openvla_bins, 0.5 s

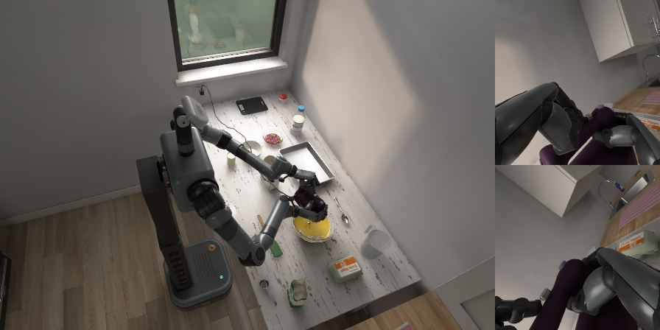R 388 205 1545, 79 -47 40, 61 68 -42, 27, tips 16 18 124, 25 63 123, 6 59 124, -16 80 120. L 338 132 1529, 46 82 34, -85 30 42, 0, tips 23 -43 81, 23 -47 124, 6 -44 75, -13 -41 67. Base. Camera 1552, 6 -62 -78

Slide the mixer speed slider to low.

128 128 128 128 128 128 33 128 128 128 128 128 128 128 128 128 128 129 128 128 128 128 128 128 128 0 128 128 128 128 127 129 128 128 128 128 128 128 128 128 128
